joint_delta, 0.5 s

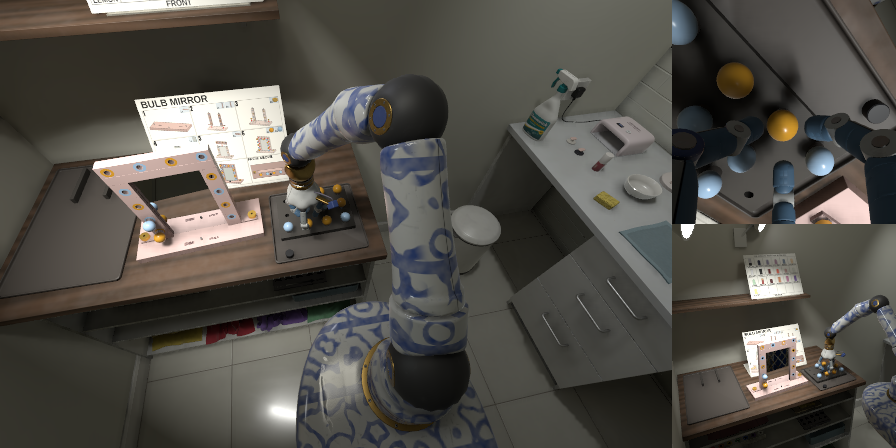R joints 5 42 29 101 -27 44 -72, 516 138 73, 1 0 -100, -34 94 0, 38, tips 0 -27 146, 24 13 146, -24 13 146. Torso joints 583. Base. Head -10 55. Camera 11 139 756, 56 -10 -82, -17 -99 0

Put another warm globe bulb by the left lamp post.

R488530481502481466513490t500506500i495497500m505497500 B500500500 E500500
